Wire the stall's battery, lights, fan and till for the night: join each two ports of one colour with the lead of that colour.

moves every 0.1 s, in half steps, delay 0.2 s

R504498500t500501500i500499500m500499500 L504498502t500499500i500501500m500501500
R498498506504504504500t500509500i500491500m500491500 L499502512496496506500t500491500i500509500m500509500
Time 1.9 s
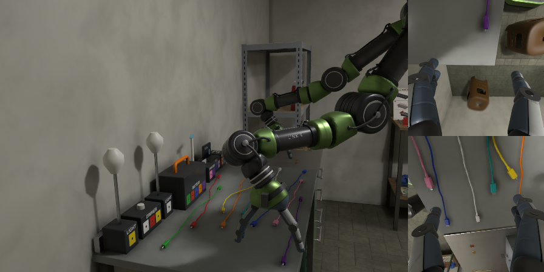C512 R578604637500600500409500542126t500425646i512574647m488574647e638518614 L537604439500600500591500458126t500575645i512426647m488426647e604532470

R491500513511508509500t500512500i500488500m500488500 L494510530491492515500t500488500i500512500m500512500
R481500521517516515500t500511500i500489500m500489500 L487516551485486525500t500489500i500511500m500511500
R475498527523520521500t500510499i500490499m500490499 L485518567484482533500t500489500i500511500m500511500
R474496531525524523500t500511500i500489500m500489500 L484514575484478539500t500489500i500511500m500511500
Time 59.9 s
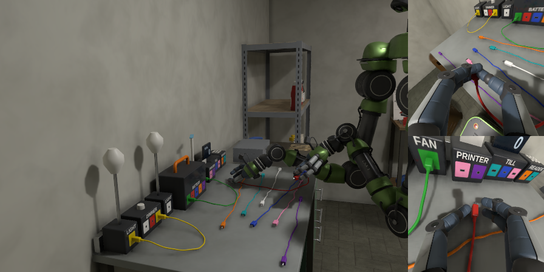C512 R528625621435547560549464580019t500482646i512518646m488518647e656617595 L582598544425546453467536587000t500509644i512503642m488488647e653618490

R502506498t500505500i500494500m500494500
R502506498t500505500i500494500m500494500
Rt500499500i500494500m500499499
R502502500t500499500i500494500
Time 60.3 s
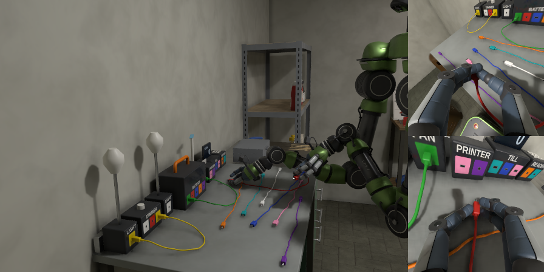C512 R528627621435547560549464580009t500487645i512513647m488513647e656617595 L582598544425546453467536587000t500509644i512503642m488488647e653618490

R502500500t500502499i500499499m500496498
R504498500t500516493i500489494m500484494
R508490496500496500500t500529483i500479488m500473488
R512480493500490500500t500536474i500473483m500465480
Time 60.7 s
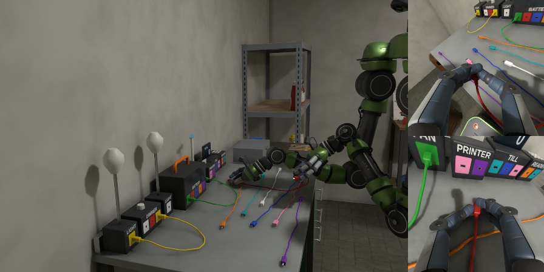C512 R528627621435546561549464580005t500488645i512507647m488513647e656617595 L582598544425546453467536587000t500509644i512503642m488488647e653618490

R516464491500482500500t500530479i500481488m500465480
R519450489500476500500t500523486i500488493m500467483
R523438487500470500500t500517491i500493496m500471486
R525434487500468500500t500512495i500497499m500476489
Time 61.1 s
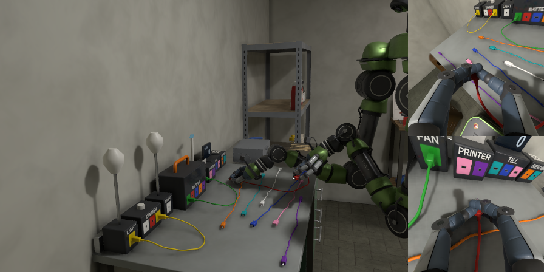C512 R529625620433547558546464582000t500494642i512497641m488514648e657617595 L582598544425546453467536587000t500509644i512503642m488488647e653618490

R519448489500474502500t500511495i500498499m500477490
hold
hold
hold
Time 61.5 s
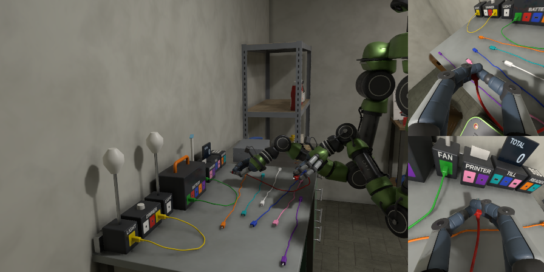C512 R533616618425547547532464588000t500493644i512498642m488514648e659618596 L582598544425546453467536587000t500509644i512503642m488488647e653618490

hold
hold
R500486500 L470490496502506500500
R498474502 L435482491502512500500t500490496m500524487
R496460502498500498500 L395474485502518500500
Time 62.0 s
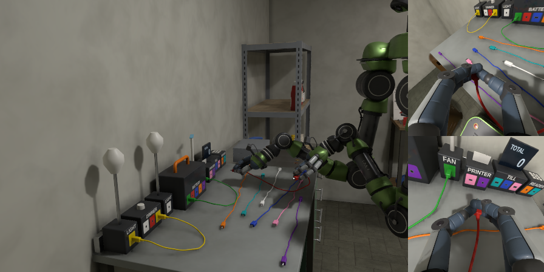C512 R533614618423546544530465589000t500493644i512499643m488514648e659618596 L582598544425546453467536587000t500509644i512503642m488488647e653618490

R494454500 L373470483502522500500
R492456498 L377472480502522500500t500488495i500505497m500525486
R494462494498500500500 L395474481502518500500t500483492i500507495m500527484
R494470492 L411480483502516500500t500480490i500510494m500530482
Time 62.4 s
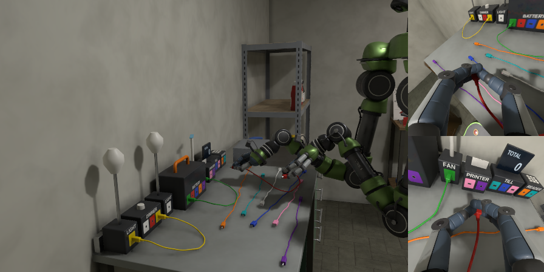C512 R532610618423547544530465589000t500493644i512499643m488514648e656617596 L569596543422547459474536590000t500509644i512503642m488488647e650618492

R494472492498500500500 L421482486502514502500
R493474490 L423484484502514502500t500486494i500504498m500526486
R491476486498502500500 L421486484502514502500t500490496i500501499m500523488
R491476484 L421488482502514500500
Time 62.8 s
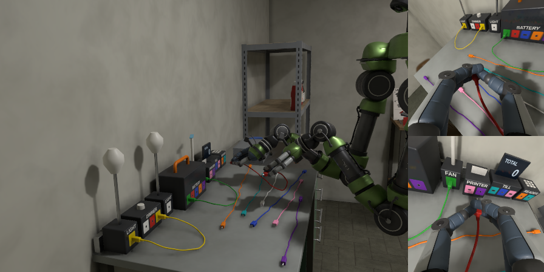C512 R531604617424548544529466589000t500493644i512499643m488514648e652616597 L553592541419548466482535592000t500509644i512505641m488488646e645617495

R489478483498500500500t500512495m500477489 L421490482502514500500
R489480479 L421490480502512500500
R489482477498500500500 L421492480502512500500
R487484475 L421494478502512500500
